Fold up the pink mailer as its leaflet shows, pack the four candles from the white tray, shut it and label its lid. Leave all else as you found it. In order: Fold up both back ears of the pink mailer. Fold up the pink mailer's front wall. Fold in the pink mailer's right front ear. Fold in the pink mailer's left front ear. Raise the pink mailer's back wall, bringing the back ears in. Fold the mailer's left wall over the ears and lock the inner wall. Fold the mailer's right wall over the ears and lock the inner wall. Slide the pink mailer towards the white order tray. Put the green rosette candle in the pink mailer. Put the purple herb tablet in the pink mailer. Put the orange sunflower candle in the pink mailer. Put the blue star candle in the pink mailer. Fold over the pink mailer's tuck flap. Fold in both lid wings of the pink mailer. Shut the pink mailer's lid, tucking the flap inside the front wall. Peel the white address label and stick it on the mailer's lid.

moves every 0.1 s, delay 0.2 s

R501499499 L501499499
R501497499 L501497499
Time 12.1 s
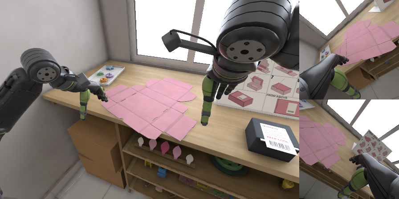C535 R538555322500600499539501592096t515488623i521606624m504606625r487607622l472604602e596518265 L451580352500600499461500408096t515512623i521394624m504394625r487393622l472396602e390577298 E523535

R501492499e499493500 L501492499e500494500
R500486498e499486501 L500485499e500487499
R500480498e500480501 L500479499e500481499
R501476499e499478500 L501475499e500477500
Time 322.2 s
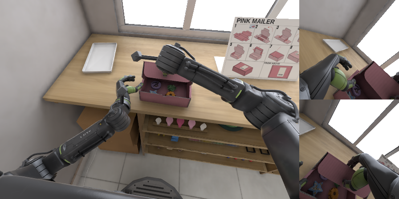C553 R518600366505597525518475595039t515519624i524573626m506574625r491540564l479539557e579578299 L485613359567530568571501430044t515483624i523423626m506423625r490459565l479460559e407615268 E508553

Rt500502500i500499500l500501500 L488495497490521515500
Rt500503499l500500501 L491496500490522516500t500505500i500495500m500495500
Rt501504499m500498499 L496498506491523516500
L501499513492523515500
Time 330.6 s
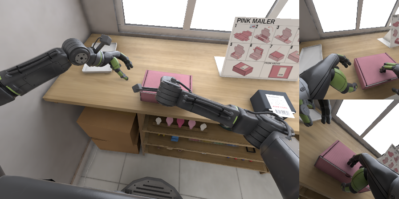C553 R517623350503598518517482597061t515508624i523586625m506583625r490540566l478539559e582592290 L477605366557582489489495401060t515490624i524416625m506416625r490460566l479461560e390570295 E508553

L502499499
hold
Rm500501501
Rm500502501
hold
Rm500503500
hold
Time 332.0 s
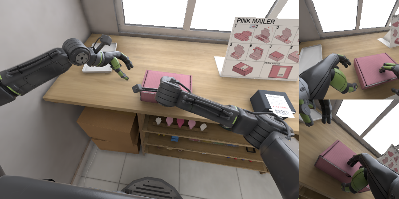C553 R517623350503598518517482597062t515508624i523586625m506585625r490540566l478539559e582592291 L477605366557582489489495401060t515490624i524416625m506416625r490460566l479461560e391570296 E508553

R508472493m500499500
R511472489
R516473484
R520473481e518489498
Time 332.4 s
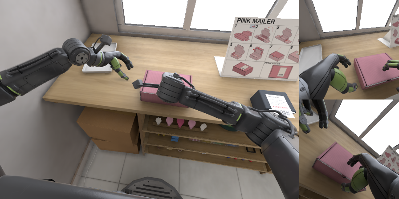C553 R519614348503598518517482597063t515508624i523586625m506586626r490540566l478539559e585589291 L477605366557582489489494401060t515490624i524416625m506416625r490460566l479461560e391570295 E508553

R523475478e519488496
R522477477
R514486485
R505495495
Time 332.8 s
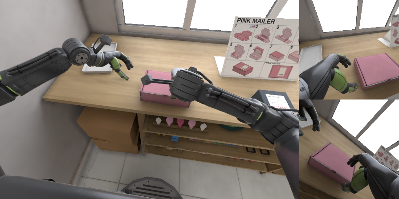C553 R527603340503598518517482597062t515508624i523586625m506585625r490540566l478539559e593585289 L477605366557582489489495401060t515490624i524416625m506416625r490460566l479461560e390570295 E508553

R501499499
hold
R503499498500498500500t500507500i500494500m500494500 L502498499501501500500t500494500i500506500m500506500
R514500490498490499500t500513500i500488500m500488500 L509497500505508501500t500488500i500512500m500512500
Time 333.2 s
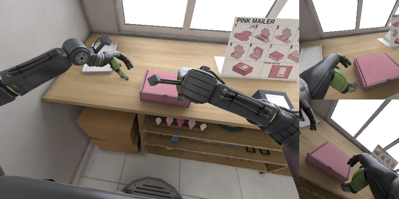C553 R530601337503598518517482597062t515508624i523586625m506585625r490540566l478539559e594584289 L477605366557582489489495401060t515490624i524416625m506416625r490460566l479461560e390570295 E508553

R526500482496481499500i500488500m500488500 L517497500511515503500t500497500i500504500m500505500
R533500478495476499500t500504500i500499500m500498499 L521497500514518505500t501491499i499504499m500503499r500500499l500499499
R534501478495475499500t501513498i500494499m500494498r500500498l501500499 L521496500514519505500t500497500i500504500m500503500r501500500
R532501478495475499500t500501500i500498500m500498500r499500500l501500500 L519496501513519505500
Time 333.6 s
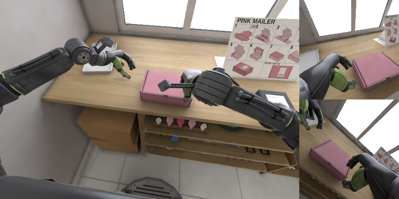C553 R537601332502599514497486599039t515520624i523574626m506574626r490540566l478539559e609582278 L482605367553584490474505404045t515483624i524423625m506424625r490460566l479461560e393571298 E508553

R530501478494476499500t501509498i500492499m500492499r500500498l500500499 L518497501513519505500t500499500i500501500m500501500
R530500479495477499500t500496501i500501500m500501501r500500501l500500501 L518498500514519504500t501486497i499506499m500506498r500499498l500500499
R531500480496478499500i500501500m500501501 L519498500514519504500t500501500i499500500m500500501r499500500l500500501
R531501481499483499500 L519497500513519504500t500495500i500504500m500504500r499500499l500501500
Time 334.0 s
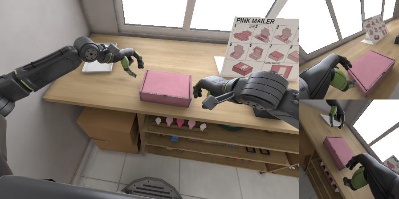C553 R550602323500600506461494592028t515527623i523570625m506569624r490540565l479539558e626573257 L490604368544590494447520418037t515479624i524427625m506427625r491460566l479460559e398573302 E508553

R531502484502490500500 L518497500513519504500t499506502i501498501m500498501r500500501l500500501
R531505488506498500500 L518497500514519505500t500503501
R531506491510505501500 L518497500514518505500i500498500r500500501
R531507492513510501500 L518497500514518504500
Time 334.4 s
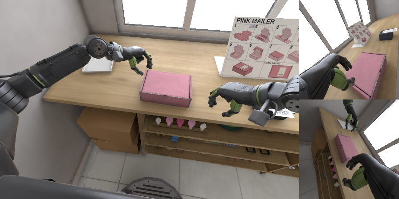C553 R564603315499600507443494582035t515522624i523572625m506572626r490540566l479539559e633563237 L498603368537593500424530442031t515476624i524429625m506429625r490460565l478461559e405574307 E508553

R531507493514512502500 L516498500513518504500
R528506494513511502500 L510498500508511502500
R525505495512510501500
R522505495512509501500e497486480
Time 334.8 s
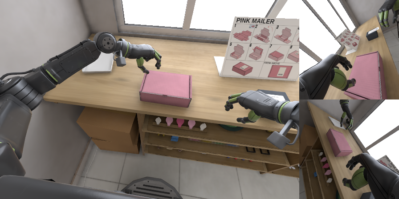C553 R578606313500597526456477587035t515522624i523572625m506572626r490540566l479539559e634548220 L505602369533594509411534471035t515478625i524428625m506428625r490460566l478461560e412575311 E508553

R521504495511509502500 L498499499500500500500
R522504495510509502500
R523506495510509501500 L499499499
R523506495511510501500
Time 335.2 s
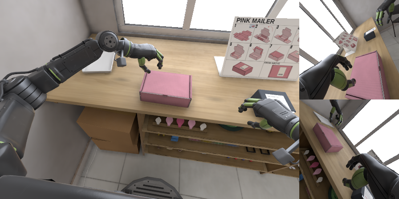C553 R589608312502591541469461587035t515522624i523572625m506572626r490540566l479539559e632543211 L505602370533594510410534472035t515478625i524428625m506428625r490460566l478461560e412575311 E508553

R524506495512511501500
R527507494513511501500
R529507494514512502500
R529507494515512502500
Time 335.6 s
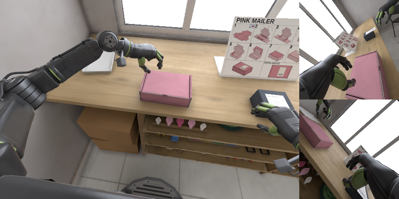C553 R600611311508583555484446583035t515522624i523572625m506572626r490540566l479539559e631546206 L505602370533594510410534472035t515478625i524428625m506428625r490460566l478461560e412575311 E508553

R529508495515512502500
R529508495514512502500
R529508494514512502500
R530508494514513502500
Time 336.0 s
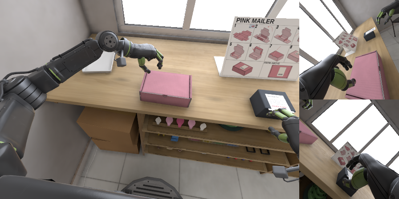C553 R614615309517569570500429570035t515522624i523572625m506572626r490540566l479539559e632549210 L505602370533594510410534472035t515478625i524428625m506428625r490460566l478461560e412575311 E508553

R530507495514513502500
R529507495514513501500
R525507495513511501500
R514503497507506501500
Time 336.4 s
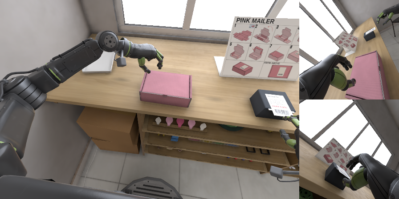C553 R628618307529554579514416552035t515522624i523572625m506572626r490540566l479539559e634554219 L505602370533594510410534472035t515478625i524428625m506428625r490460566l478461560e412575311 E508553

R504499499502503500500
hold
hold
hold
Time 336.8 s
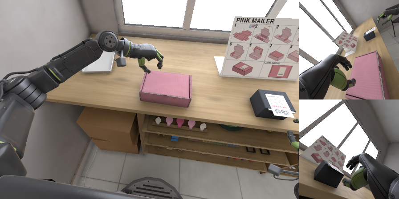C553 R634619306536547581519412543035t515522624i523572625m506572626r490540566l479539559e634556222 L505602369533594510410534472035t515478625i524428625m506428625r490460566l478461560e411575311 E508553

hold
L498500500
R499498500
hold
R499498499 L498499499
